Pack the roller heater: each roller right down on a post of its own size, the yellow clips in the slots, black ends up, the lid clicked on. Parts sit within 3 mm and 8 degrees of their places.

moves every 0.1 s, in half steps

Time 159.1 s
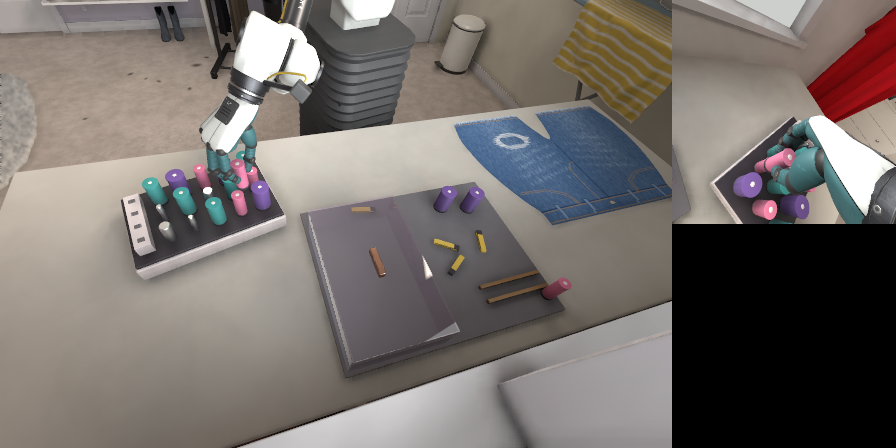C555 R458611354500600501437501422017t516529624i524561625m506562625r490542556l478542551e473606442

R382494484499470502500t501518494i498491497
R381494482497470500500t501520494m500491496
R381494482498472499500
R382496484498472499500i499490497m499490496
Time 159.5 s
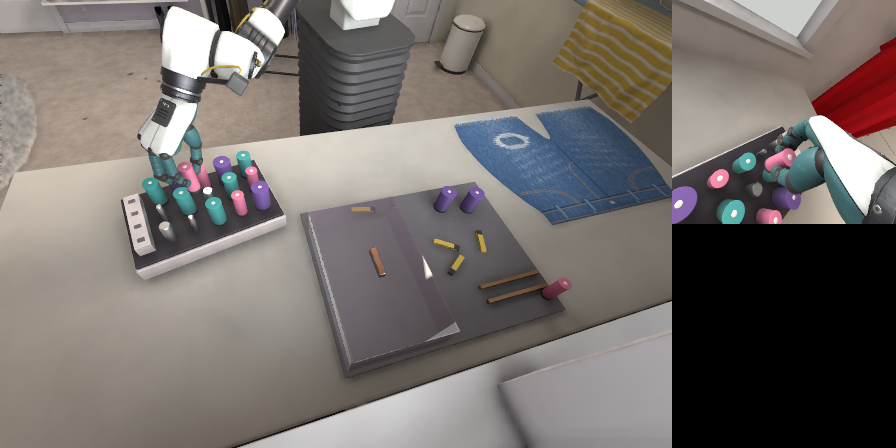C555 R435611350500600500454501411017t515529624i523561625m506562625r490543556l478542550e456598445

R387500485499472502500
R404508489499476502500
R433514492499484502500
R466514497497492500500t501518494i498491497m500491496
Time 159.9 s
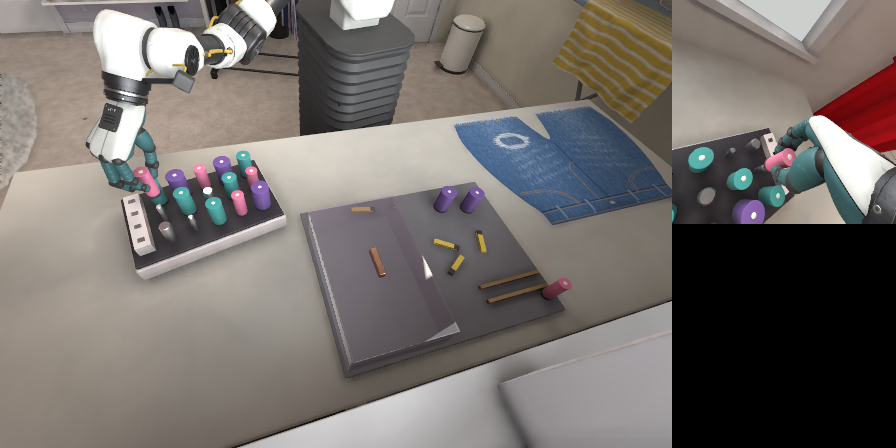C555 R418614348500600500467500406017t515530624i524560625m506562625r490543556l478542550e450590444

R489508501
hold
Rt501517495i498492497m500491497
R502496504
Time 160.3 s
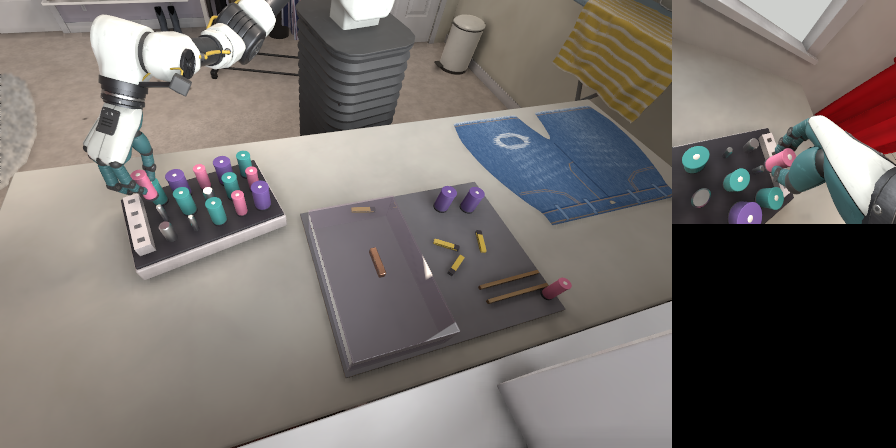C555 R417614348500600499467499406017t515529624i524561625m506562625r490543556l478542550e449589444

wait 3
Rt501516495
hold
R503496505500498500500m499492496
hold
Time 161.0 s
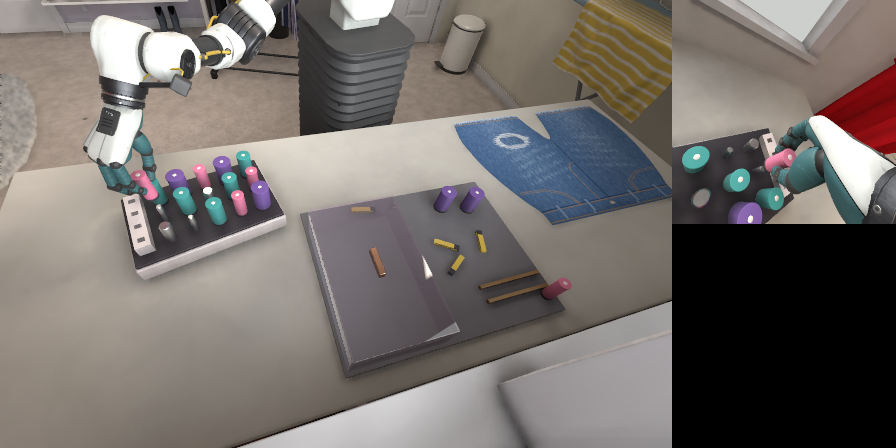C555 R417615347500600499468500405017t515529624i523561625m506562625r490543556l478542550e450589444

hold
R502494507
Rt502518494i499491497m500491496
hold
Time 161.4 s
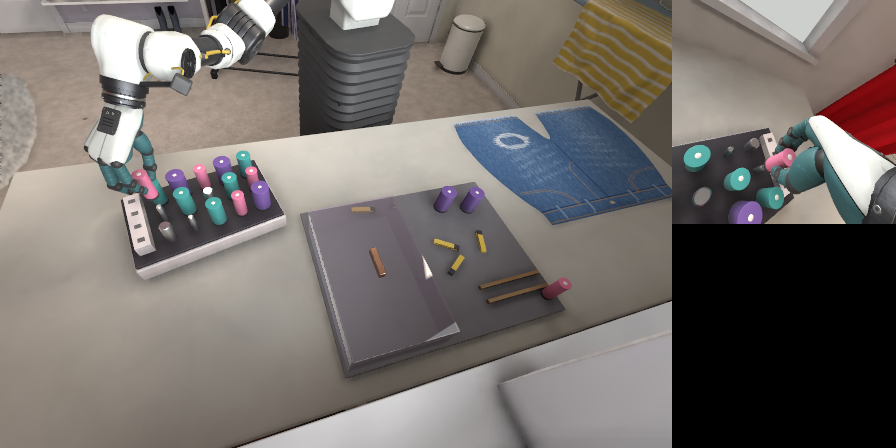C555 R417615348500600500468500405017t515529624i524561625m506562625r490543556l478542550e449590444

R502508504
R502532504t501518494
R502558504
R502572504
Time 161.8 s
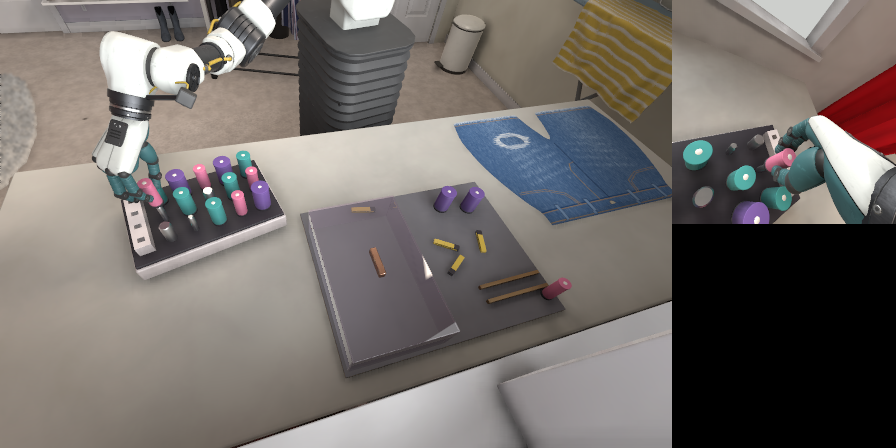C555 R417622348500600500468500405017t516529624i524560625m506562625r490543556l478542550e449592446

R500570506t500509498i499495499m500495499
R502560504t501500500i500499500m500499500
R502540504t500499500i500501500m500501500
R503518505
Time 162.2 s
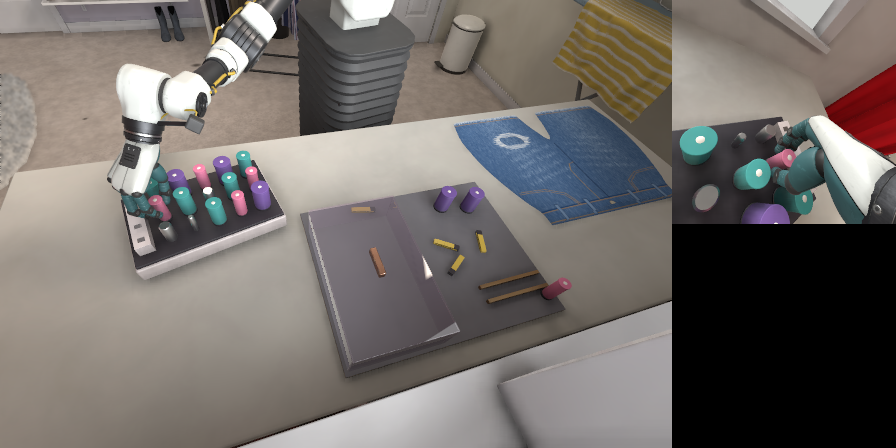C555 R417633348500600500468500405020t516527624i524562625m506563626r490543556l478542550e449596447

hold
hold
hold
R502494504t500496500i500507500m500506500r500499501l500500501
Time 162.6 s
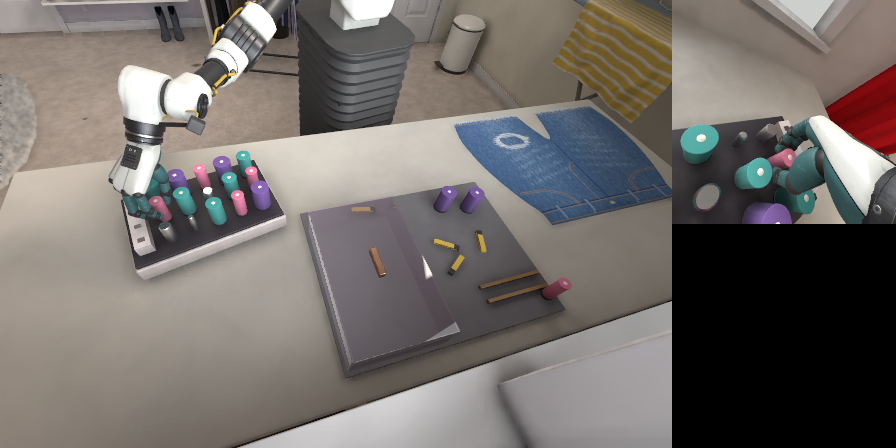C555 R417633348500600499468500405021t515527624i524562625m506564625r490543556l478542550e449597448

R502492504t500495500i500508500m500507500r500498504l500499503
Rt500495500m501507500r500499503l501497504
R500488506t500499500m501502500r500498506l500499504
R500472506r500499504l500499503
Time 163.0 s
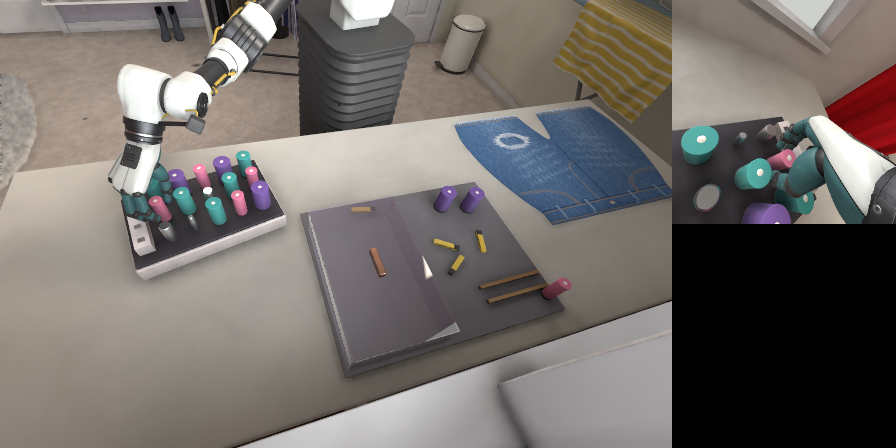C555 R417633348500600500468500405032t515523624i524570625m506570625r490541561l478540555e449596448

R503454503t500499500i500501500m500501500r500500504l500500502
R513438498500500500500t500499500r500500503l500500502
R525438492
R533460486r500500502l501500502
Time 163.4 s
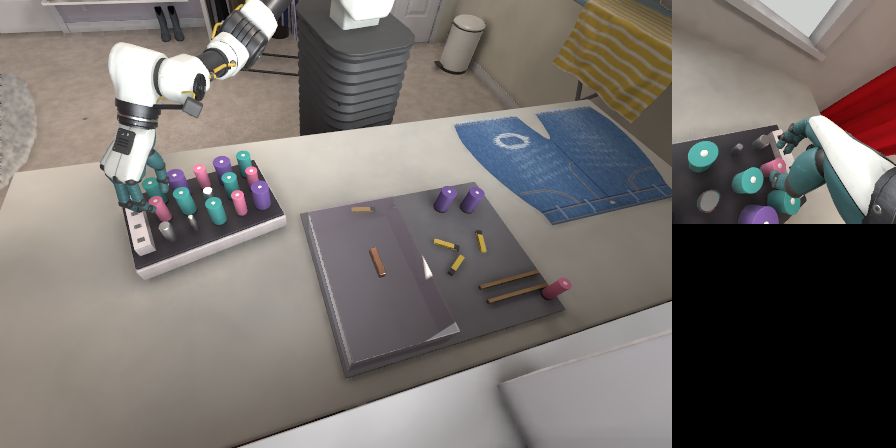C555 R420623346500600500468500405034t515522624i524571625m506572625r490541565l478540557e450593445

R533484486r500500502
R522500493
Rl500500501
Rl500500501
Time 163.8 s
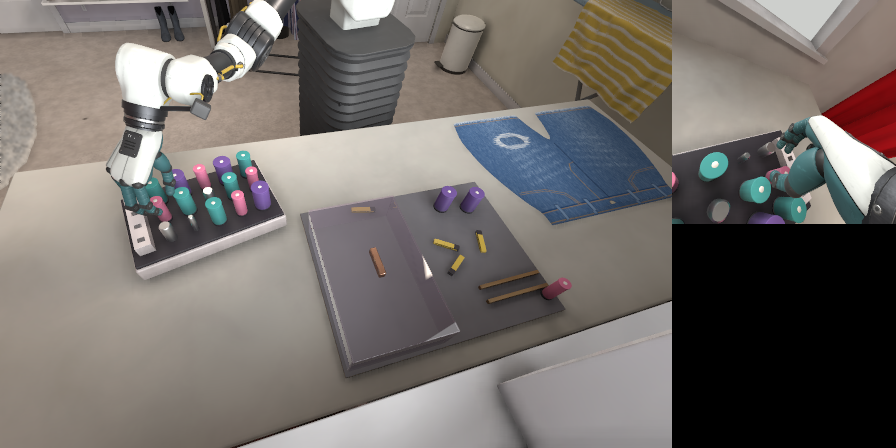C555 R423622344500600500468500405034t515522624i524571625m506572626r490541566l479540559e454592443

hold
hold
B500500503
B502500510
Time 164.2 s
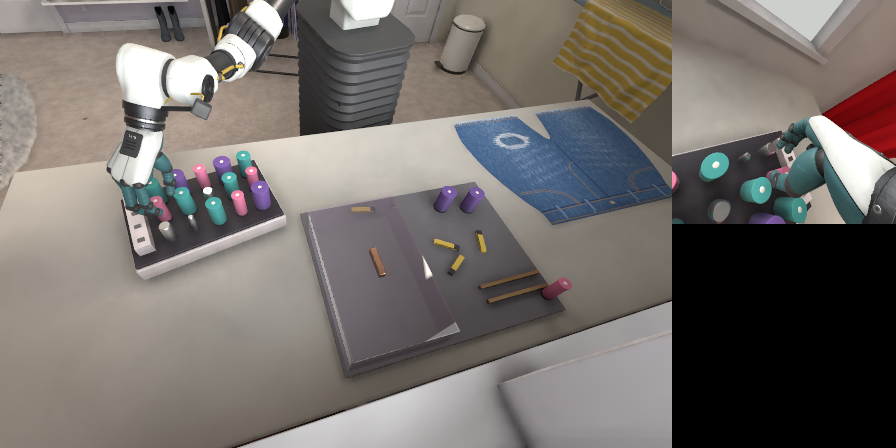C555 R424622344500600500468500405034t515522624i524571625m506572626r490541566l479539559e455593442

B504499520
B507498532
B509498543
R503496503 B511498552
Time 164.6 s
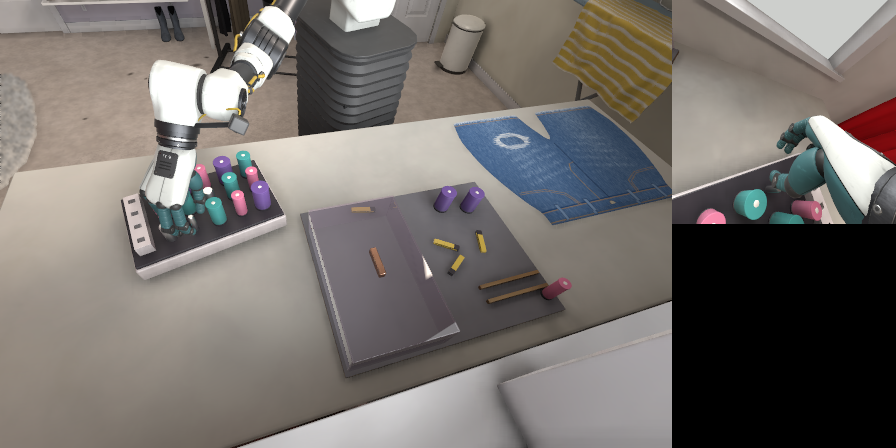C555 R445623332500600500478500402034t515522624i524571625m506572626r490541566l479539559e464592434

B513498561
B515498569
B516497575
B517497579
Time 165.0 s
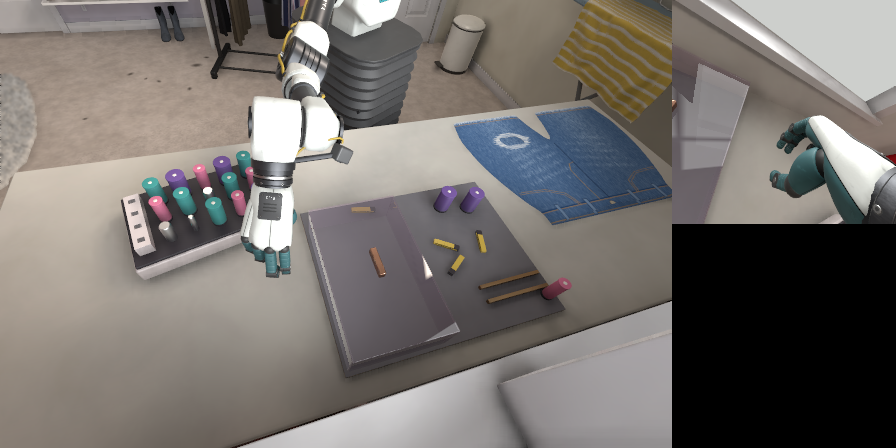C555 R491622314500600500498500400034t515522624i524571625m506572626r490541566l479539559e487593419

B517497582
B518498584
B518498584
B517497583
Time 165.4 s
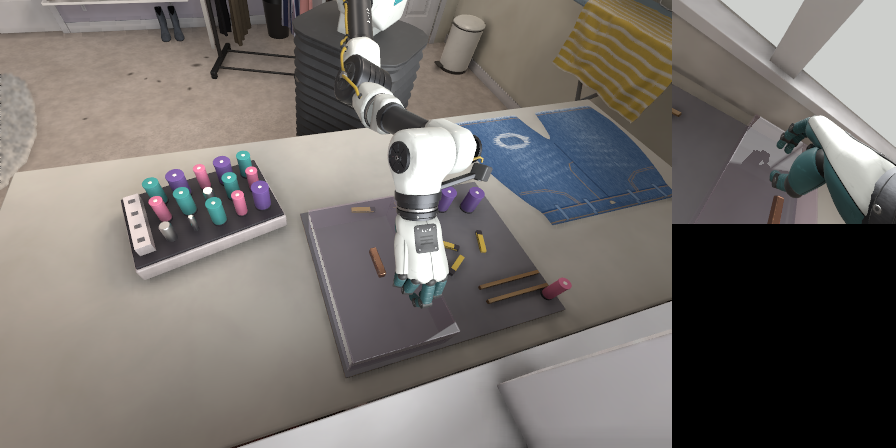C555 R549622305500600500521500402034t515522624i524571625m506572626r490541566l479539559e520593406

B516497579
B516497576
B515498568
B513498561
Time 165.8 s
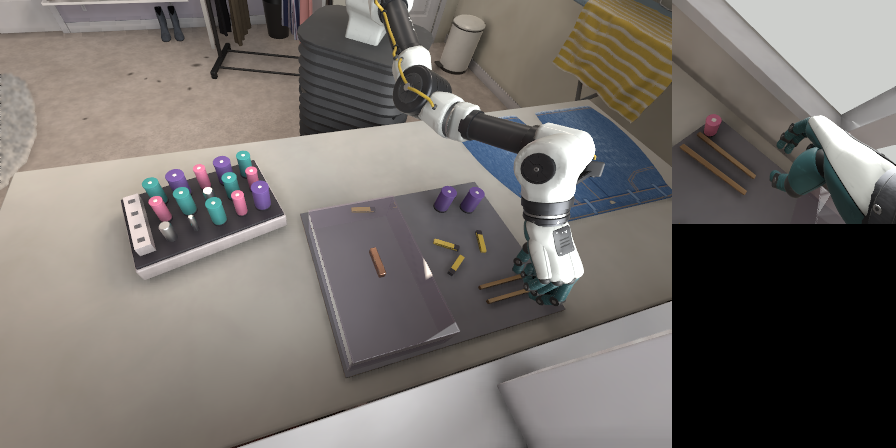C555 R600623309500600500541500409034t515522624i524571625m506572626r490541566l479539559e552593402

B511498553
B509498543
B506499533
B504499521
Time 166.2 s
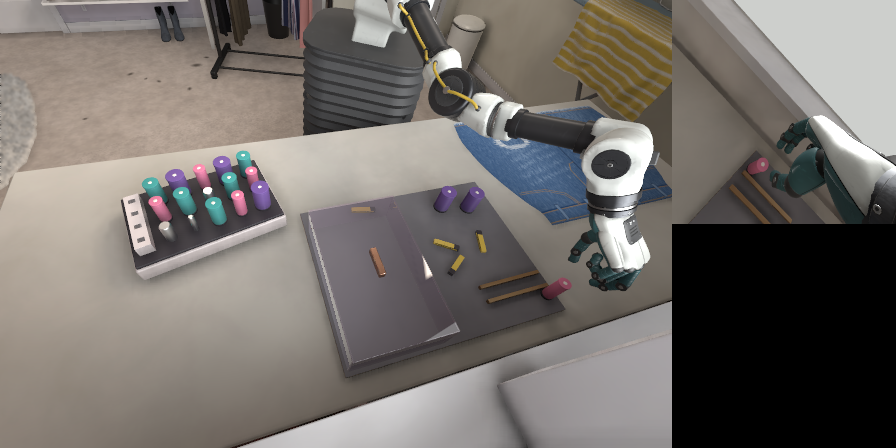C555 R627623316500600500552500414034t515522624i524571625m506572626r490541566l479539559e571593403

B502500510
hold
hold
hold
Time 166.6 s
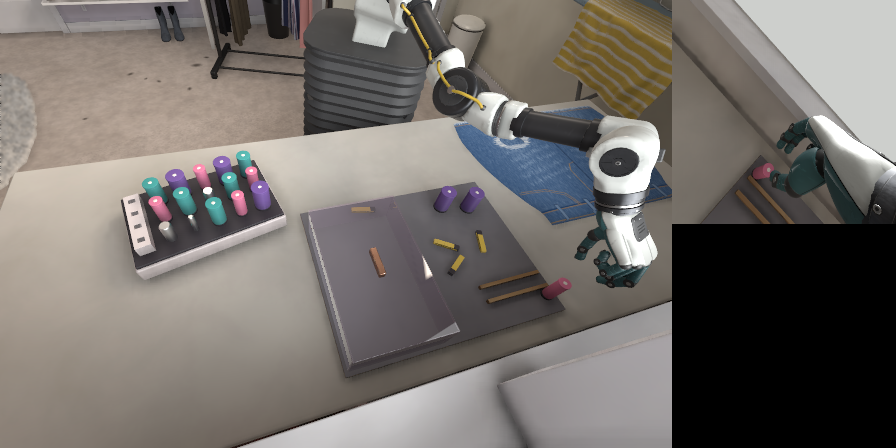C555 R629622316500600500552500415034t515522624i524571625m506572626r490541566l479539559e573593403

hold
hold
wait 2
R489522501
R484546497
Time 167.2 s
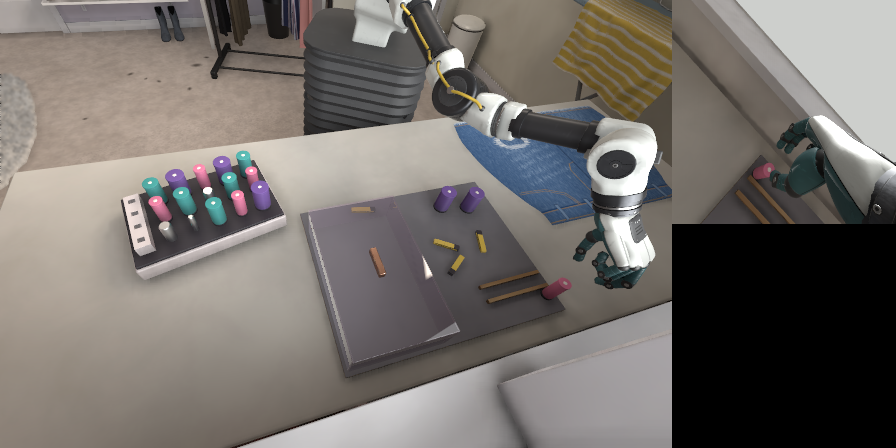C555 R629625316500600500552500415034t515522624i524571625m506572626r490541566l479539559e573593403

R480560496
R483552496
R490550499
R495550503
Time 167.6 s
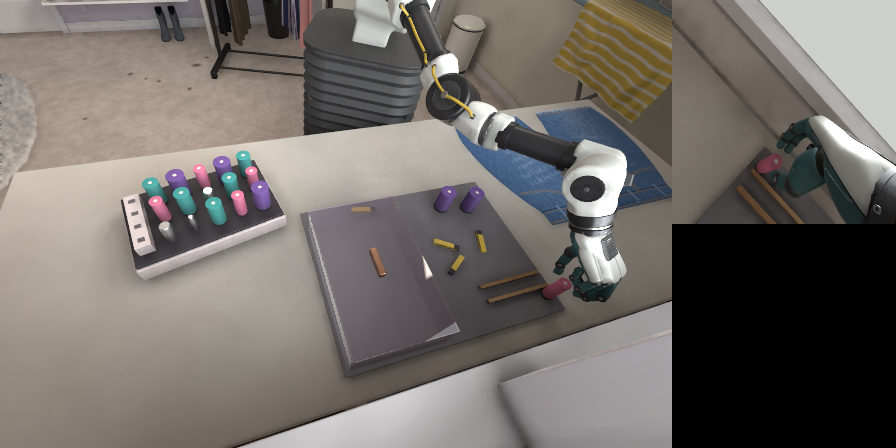C555 R626636315500600500552500415034t515522624i524571625m506572626r490541566l479539559e571596404

R498548506
R496540505t500505500i500495500m500494500
R497522503t500510500m500489500
R497508503i499495500m500494500
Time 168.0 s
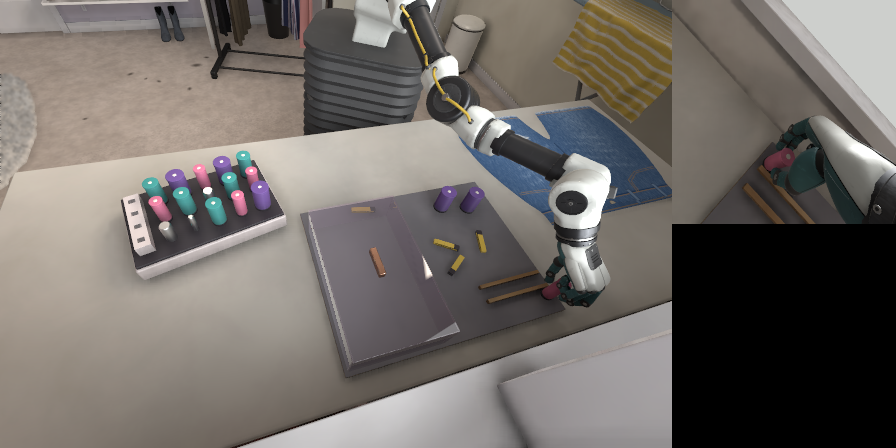C555 R626644315500600500552500415022t515528624i524567625m506564626r490541566l479539559e572598405

Rt500503500i499495500m500494500
Rt500497500i500495500m500499499
Rt501512496i499494498m500492497r500500498l500500499
Rt503527490i498490496m499487494r500500497l500500497
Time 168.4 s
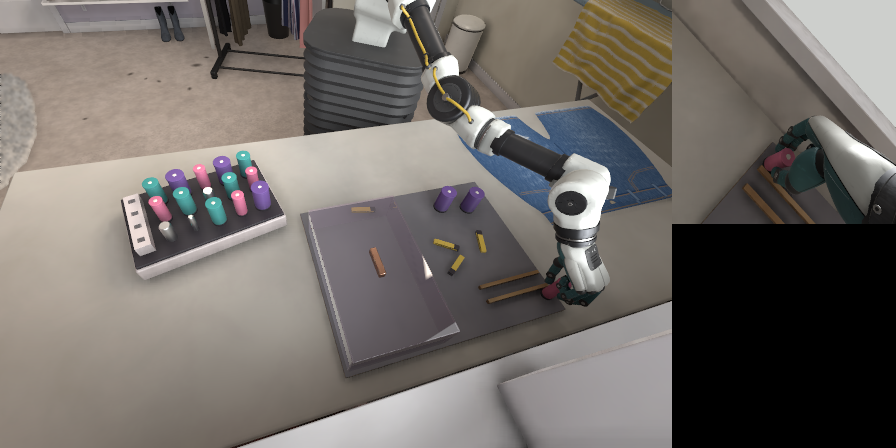C555 R626644315500600500552500415018t515529624i524563625m507562625r490541565l479540559e572598405

Rt503528490m499489495
R498482506t502523492i499491497m499490496r500500497l501501498
R498462506t502521493r500500497l501501498
R498436514500494500500t501520493l501501498
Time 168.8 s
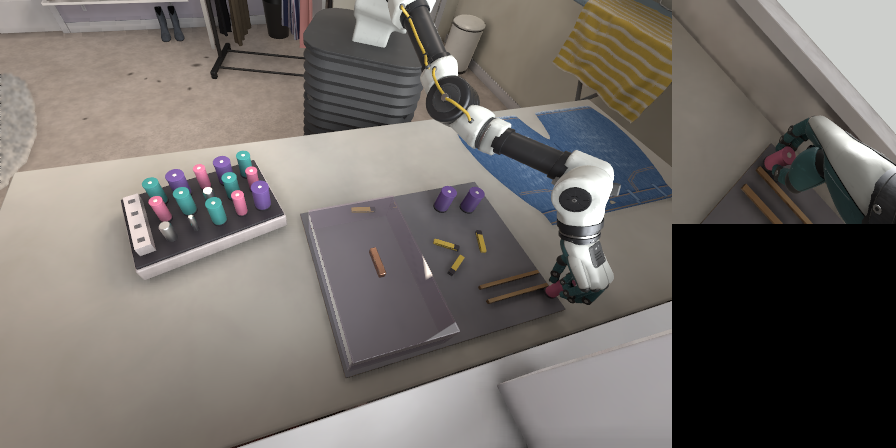C555 R627640315500600500553500415017t515531624i524564625m506562625r490541562l479540555e571598405

R500416534500486500500t501519494r500500497l500500498
R501406554500476500500t501518494i498491497m500490496l500500498
R504406569500470500500t502520493r500500497l500500498
R507412575500466500500t502522492i498490497m500489495l500501498
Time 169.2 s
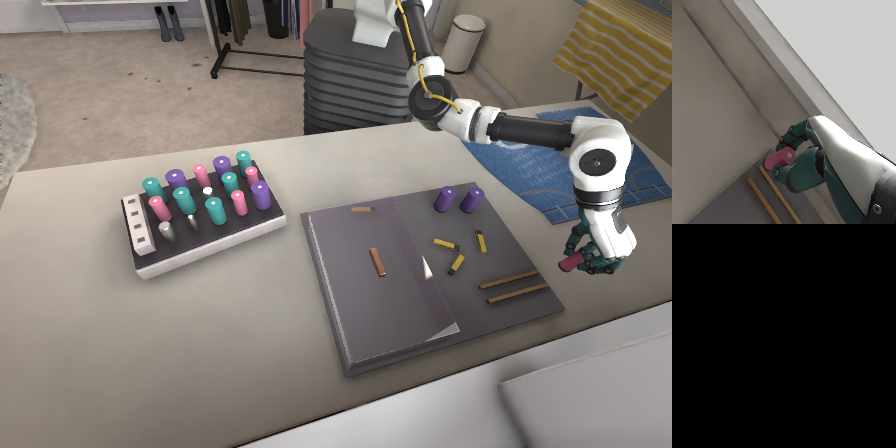C555 R628624325500600499565499424017t515531624i523564625m506562625r490541559l479541553e560598401

R509420576500466500500t502524491i499489497m500488495r500501497l500501498
R508438565501470498500
R504464548503478500500
R501486530503486500500t502523492r499501499
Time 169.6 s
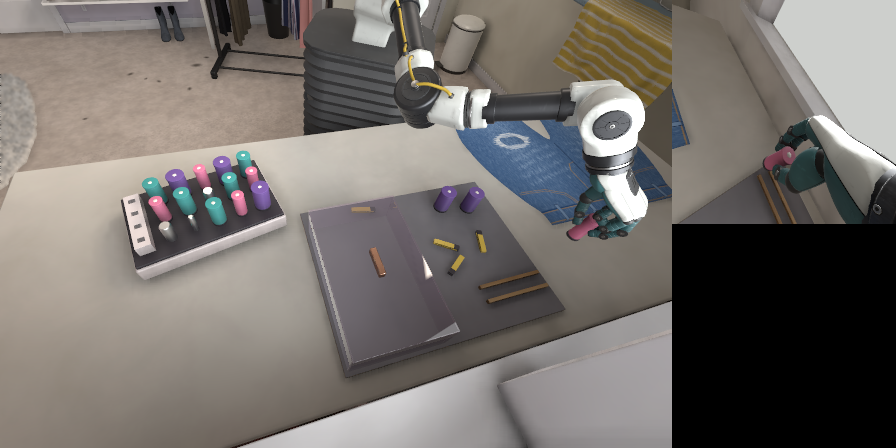C555 R629615335500600500578500437016t515531624i524564625m506562625r490541557l479542551e550593398

R500496516t502519494i498491497m499490496
Rt501514496i498494498m500492497r499501499
Rr500501499
Rt501513496m500493497
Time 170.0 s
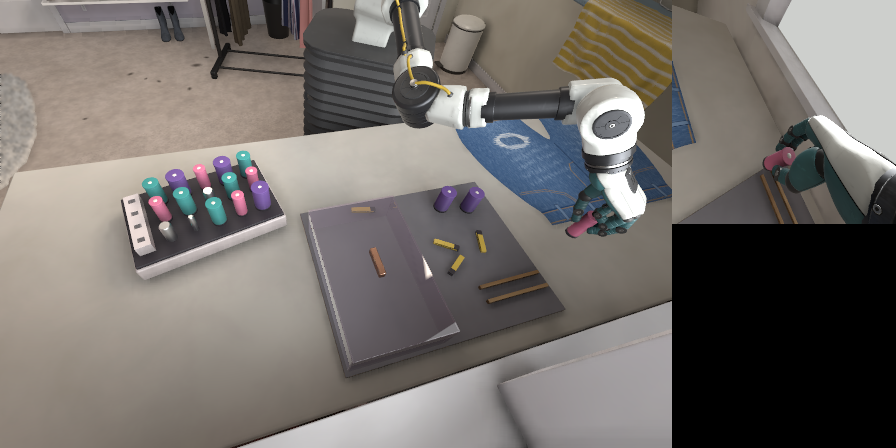C555 R629615336500600500579500438017t515531624i523564625m507562625r490543556l478542551e549593397

Ri499494498
Rt501514496
Rt501515495m500492497
R497496500t501516495i499493498
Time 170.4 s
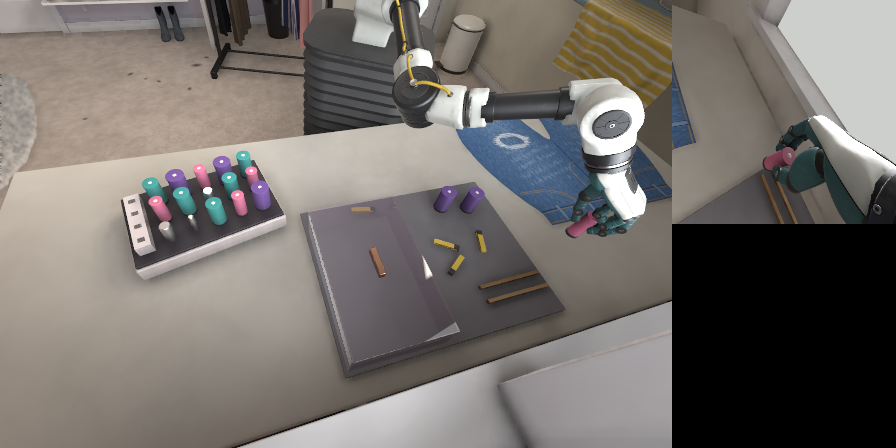C555 R629615336500600500579500438017t515531624i523564625m506562625r490543556l478542551e549592397

hold
Rm499491496
Rt502516495
hold
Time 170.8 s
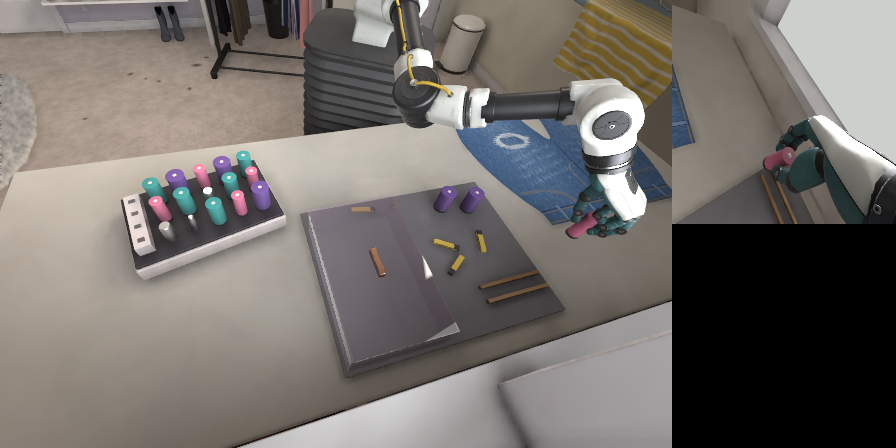C555 R629615336500600500579500438017t515531624i524564625m506562625r490543556l478542551e549592397

hold
Rt501517495i499492498 B499500495
B498499485
B496498474
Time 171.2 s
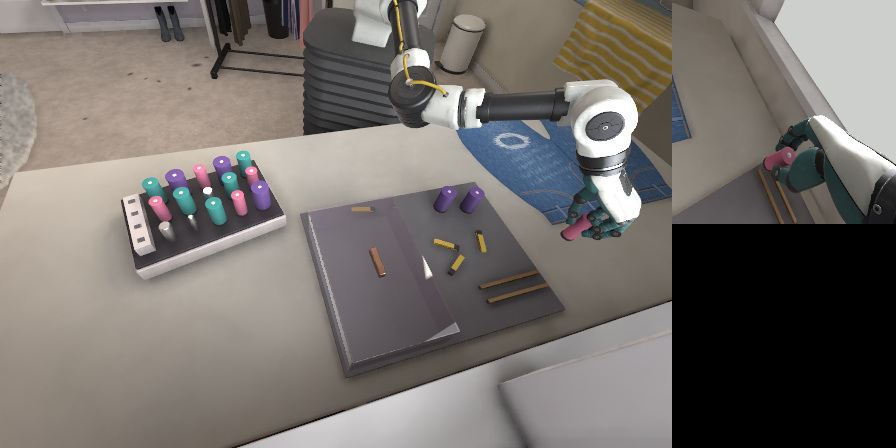C555 R624615334500600500577500436017t515531624i524564625m506562625r490543556l478542551e547593397

R495494503 B494498463
B492498453
Rt501516495i499493498m500492497 B491497443
B490497436
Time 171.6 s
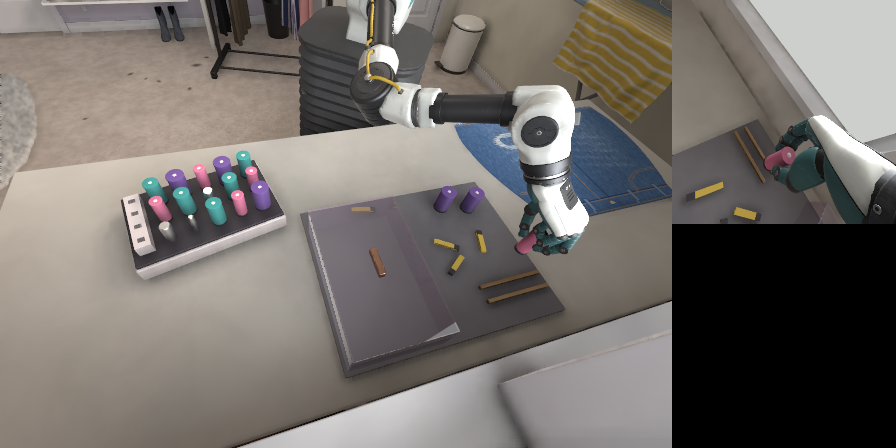C555 R593614324500600500567500426017t515531624i524564625m506562625r490543556l478542551e527592398

Rt501515495 B489497429
B488496424
B488496419
Rt501514496m500493497 B487496416
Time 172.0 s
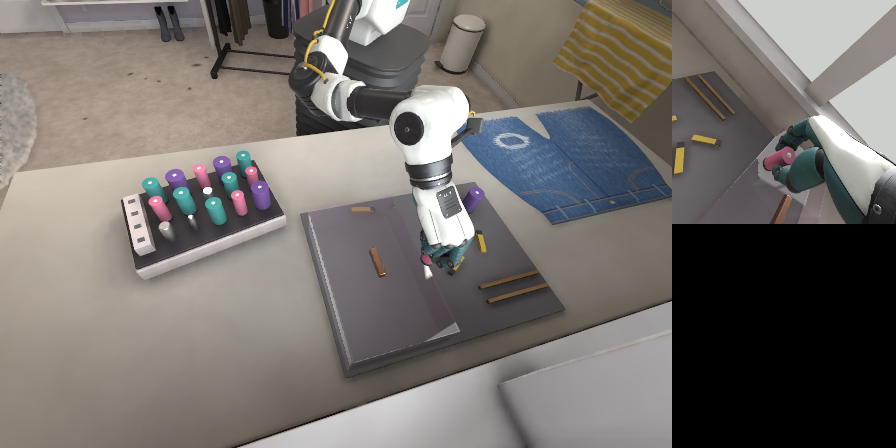C555 R543615317500600500549500413017t515531624i524564625m506562625r490543556l478542551e496592403

B487496415
B487496417
B487496418
B488496422
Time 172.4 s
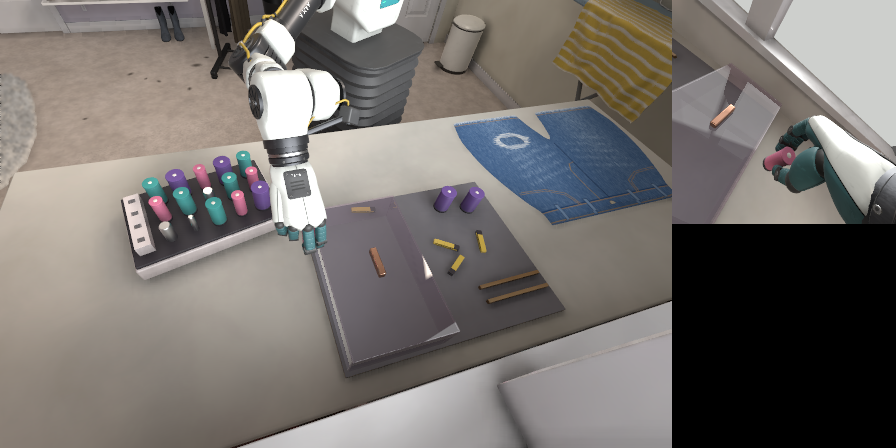C555 R489615323500600500527500404017t515531624i524564625m506562625r490543556l478542551e464592418

B489496427
B490497433
B491497441
B492498449
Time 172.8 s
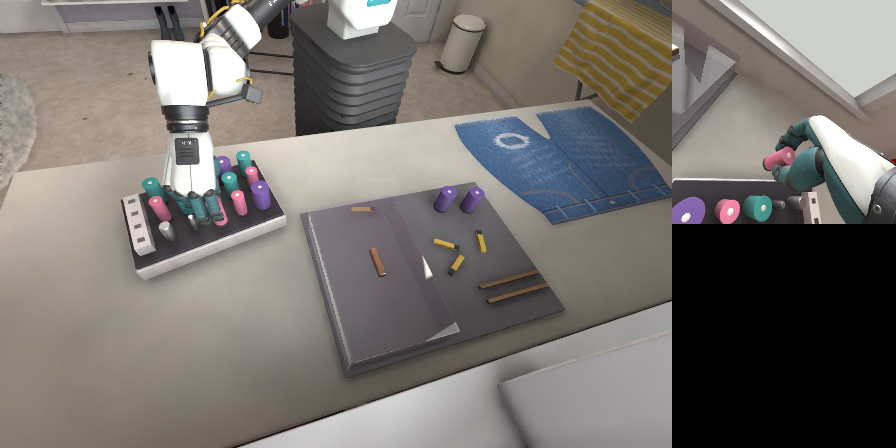C555 R449615336500600500509500400017t515531624i524564625m506562625r490543556l478542551e441592435

B493498459
B495499470
B497499481
hold
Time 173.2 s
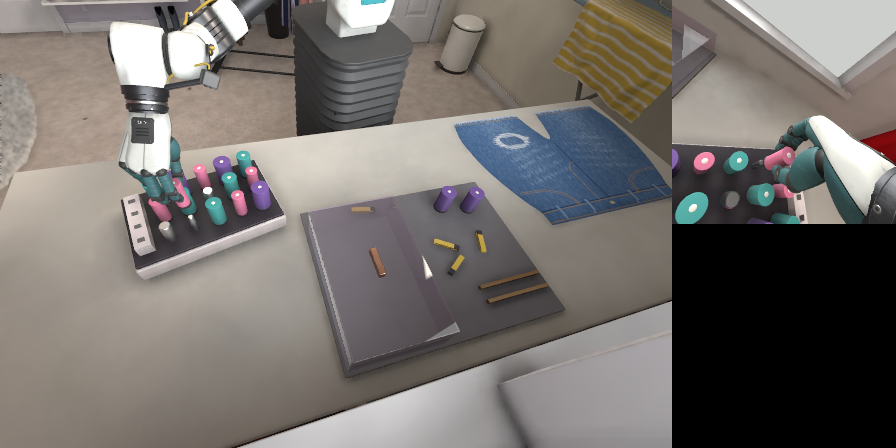C555 R433614344500600500501500400017t515531624i524564625m506562625r490543556l478542551e431592445

hold
hold
B500500499
hold
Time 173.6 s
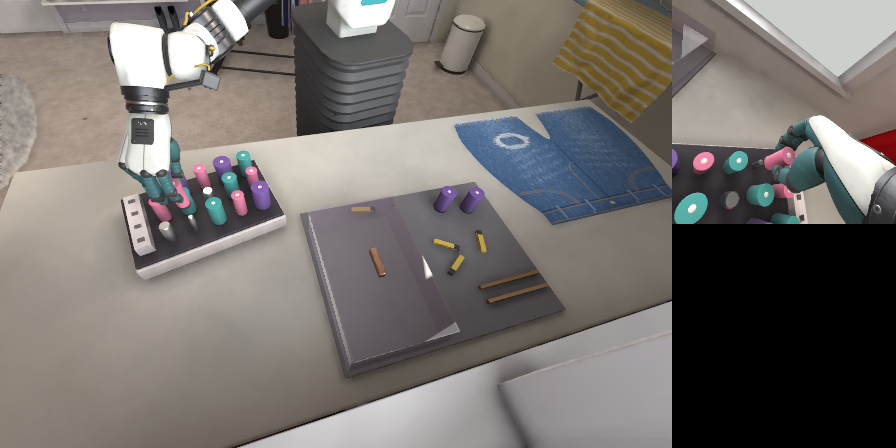C555 R433615344500600500501500400017t515531624i524564625m506562625r490543556l478542551e431592445

hold
hold
hold
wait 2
R507512495
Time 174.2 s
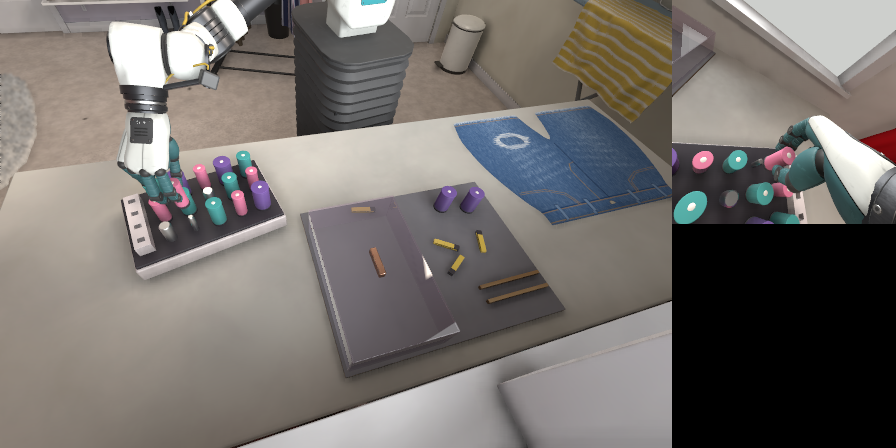C555 R433615344500600500501500400017t515531624i524564625m506562625r490543556l478542551e430592445

R512528489
R513544490
R505546497
R500554503
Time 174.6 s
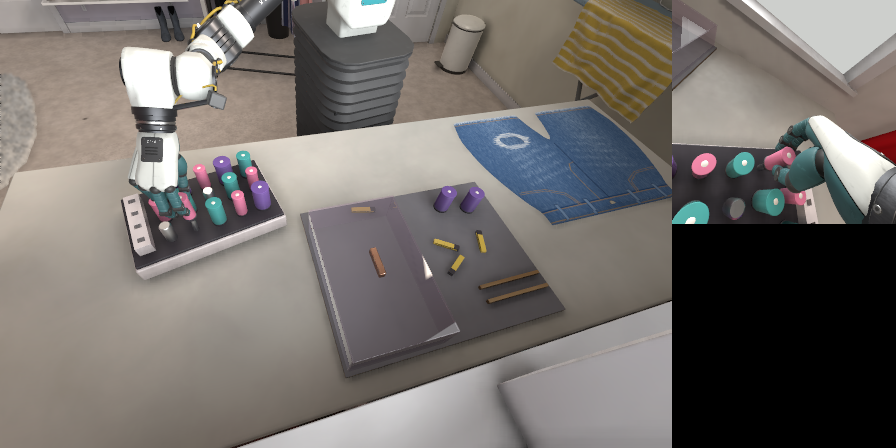C555 R434623342500600500501500400017t515531624i524564625m506562625r490543556l478542551e434597444

R499558504t501511497i499495498m500495498
R502554504t500504499i500498499m500498499
R503540503t500499500i500501500m500501500
R503520503
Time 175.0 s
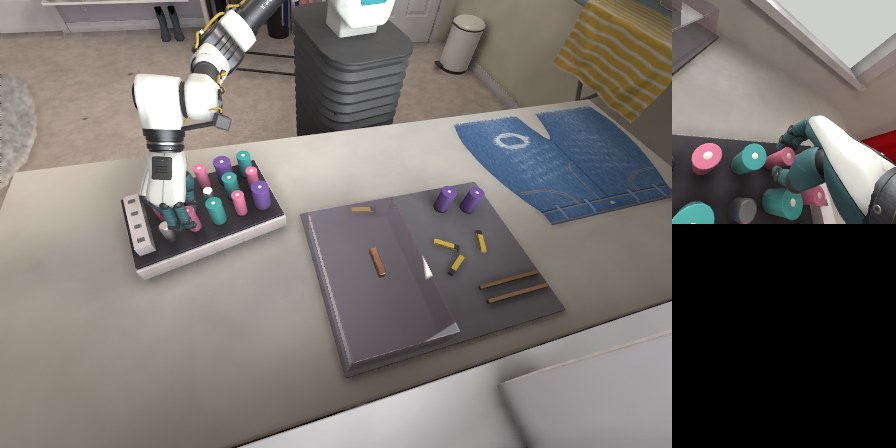C555 R434633342500600500501500400020t515529624i524564625m506563625r490543556l478542551e435601446

R500504503t500501500
hold
Rm500499500
hold
Rt500496499i500506500m500505500
R502494504t500495499i500505500m500506499
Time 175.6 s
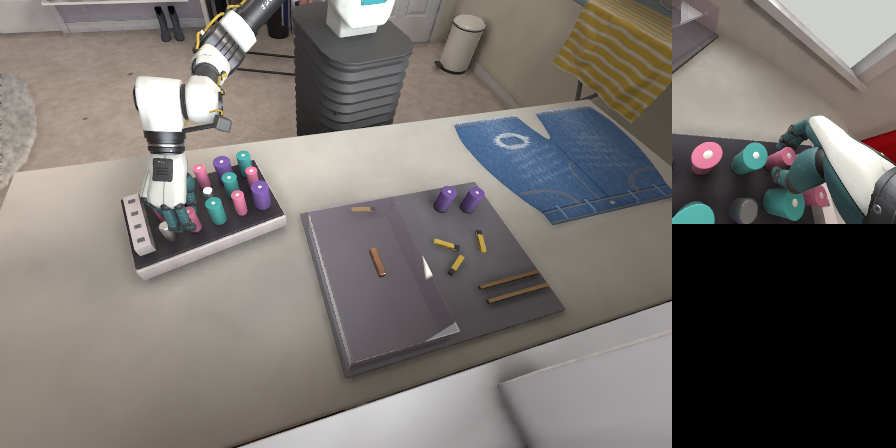C555 R434634342500600500501500400024t515527624i524568625m506566625r490543556l478542551e435601446

Ri500503500m500505500
R502492504t500498500m500503500r500499502l500499502
R500480503r500498506l501497503
R500458503r500499505l500498505
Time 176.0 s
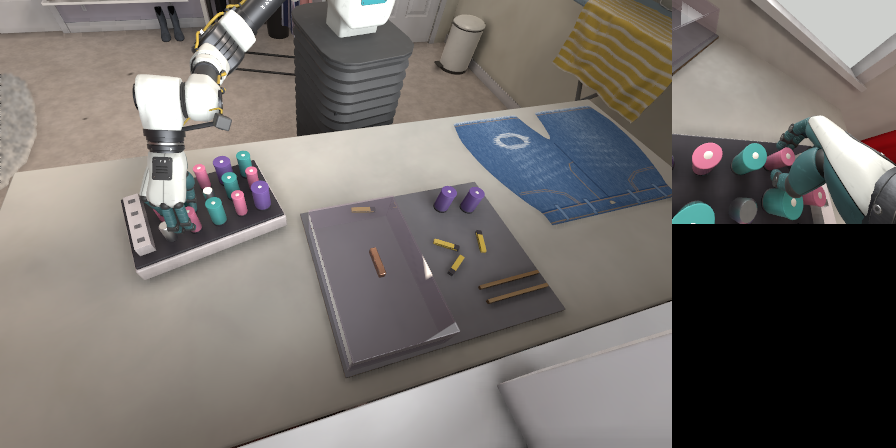C555 R434632342500600500501500400030t515524624i524569625m506570625r490541559l479540553e435601446

R512438505500498500500t500492501i500508500m500508500r500499503
R533430510500494500500r500500502l500500502
R564440518500486500500m500506500r500500502l501500502
R593462524500480500500r500500502
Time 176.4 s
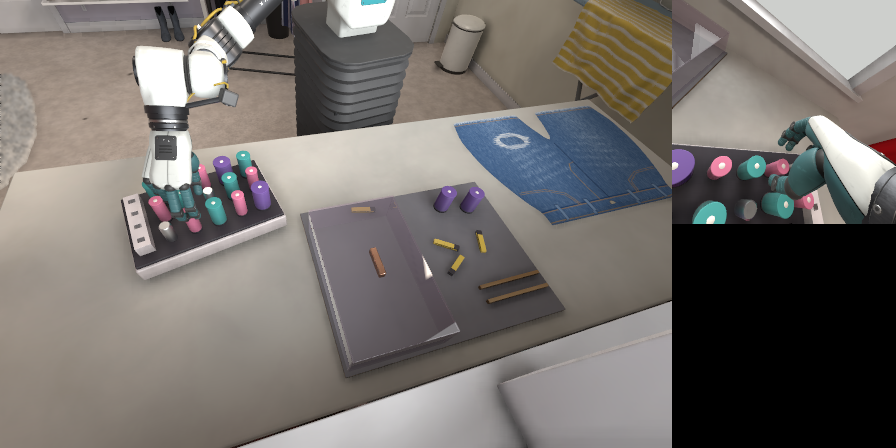C555 R442621344500600500507500400045t514517625i524577625m506577625r490541562l479539557e434598445

R613482528500476500500r500500502
R620494529500476500500r500500502l500500502
R620496529500474500500r500500502
R621496527501474498500r500500502
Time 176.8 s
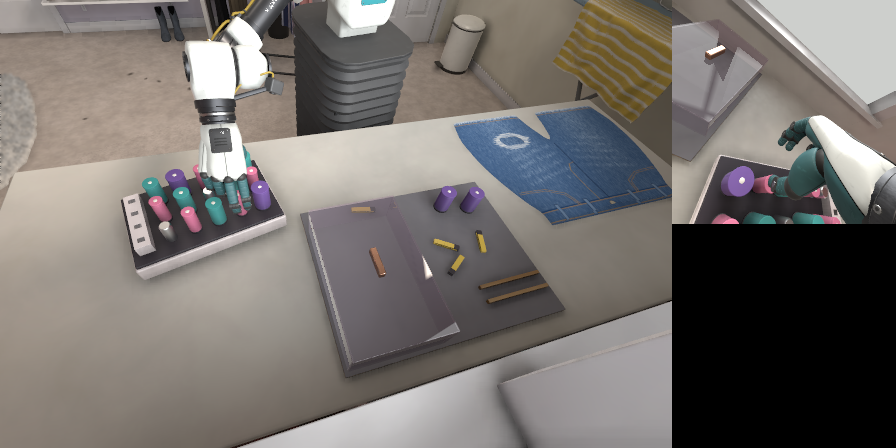C555 R464620349500600500523500403046t514516625i524577625m506577625r490541565l479539559e439604444

R623498529501474498500
R623500529500474500500r500499501
R620504529500474500500
R618506528500474500500
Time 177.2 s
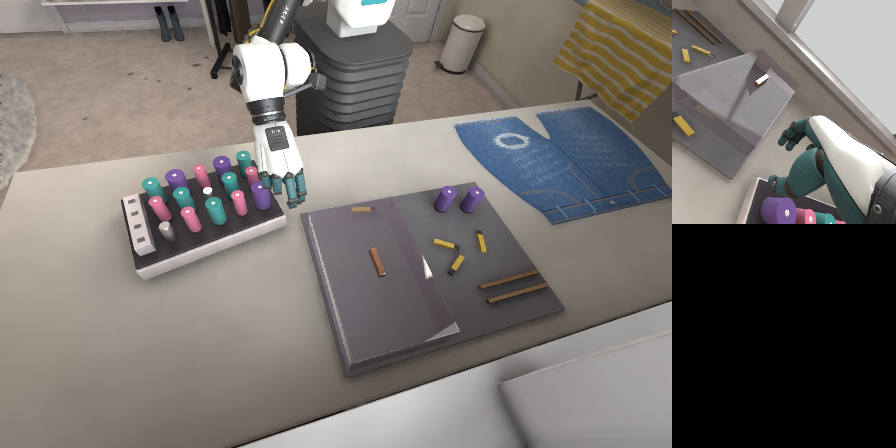C555 R487621354500600500539500408046t514516625i524577625m506577625r490540566l479539559e454614441

R618506528500476500500
R618506528500476500500
R620506529500476500500
R620506529500474500500
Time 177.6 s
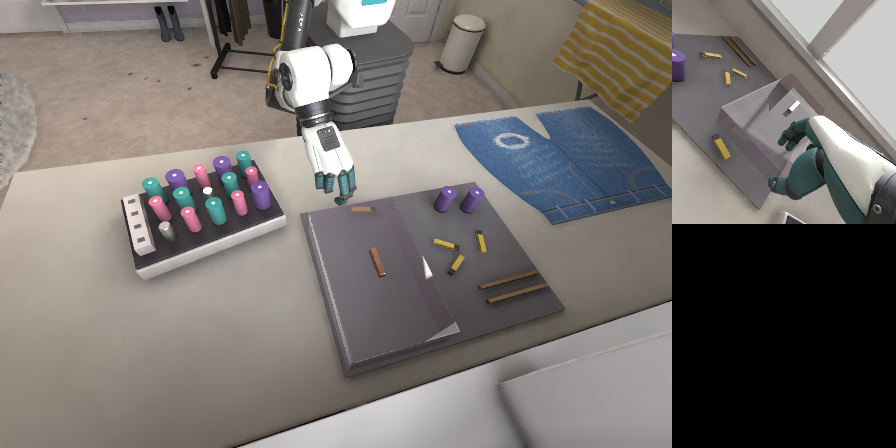C555 R510623359500600500553500415046t514516625i524577625m506577625r490540566l479539559e475621439

R620506529500474500500
R620506529500474500500
R620506529500474500500
R620506529500474500500
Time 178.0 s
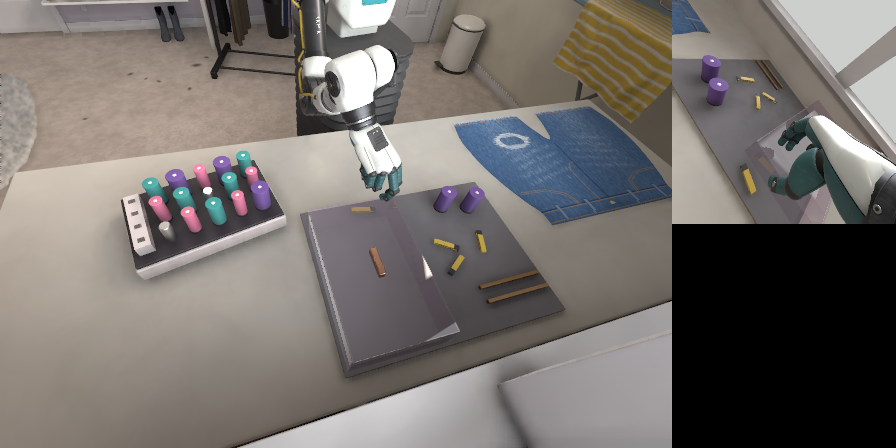C555 R532625364500600500567500426046t514516625i524577625m506577625r490540566l479539559e497624441

R620508529500476500500
R620508529500476500500
R620510529498476499500
R618508528498474499500
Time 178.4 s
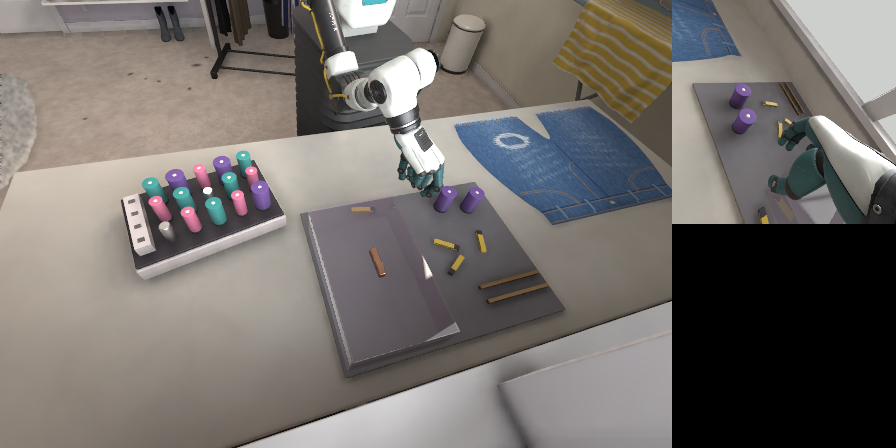C555 R555627368500600500578500438046t514516625i524577625m506577625r490540566l479539559e517621445

R616512528500476500500
R614512527500476500500
R594518523500480500500
R565522516498486499500
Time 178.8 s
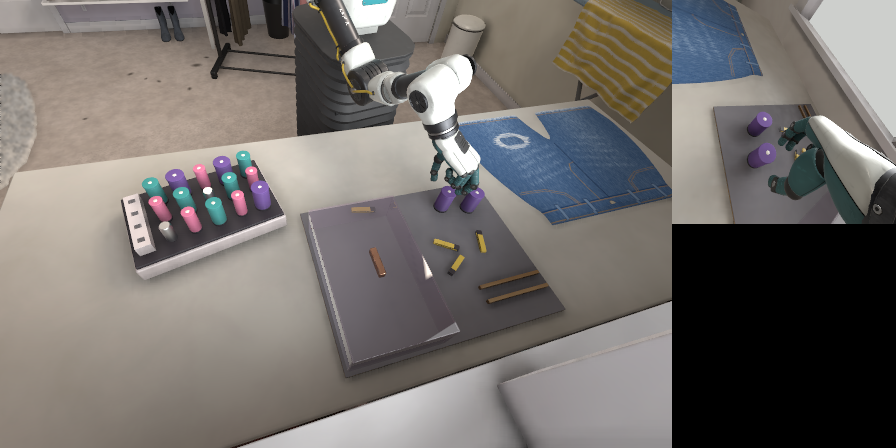C555 R575630373500600500586501450046t514516625i524577625m506577625r490540566l479539559e530617449

R535520511498492499500
R515510507
hold
hold
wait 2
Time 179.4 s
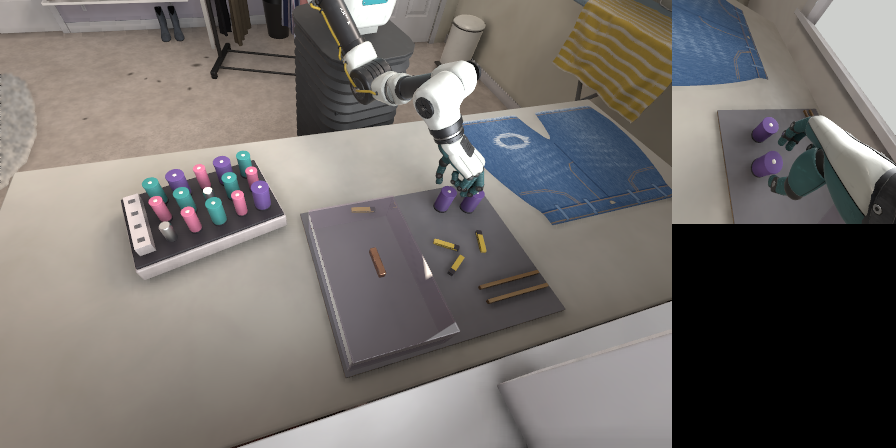C555 R578633373500600500588500452046t514516625i524577625m506577625r490540566l479539559e532616451

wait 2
R502520501
R502542501
R500556503
R500544503500500500500t501506500i500495500m500495500
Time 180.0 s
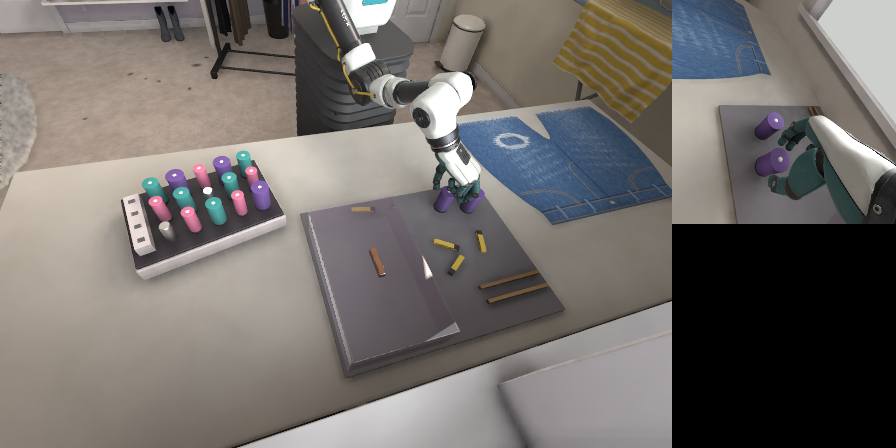C555 R578639373500600500588500452046t514516625i524577625m506577625r490540566l479539559e531619452

R500528503i500490500
Rt500506500i500495500m500495500
R502500501t500505500i500496500m500495500
Rt500505500i500502500m500495500
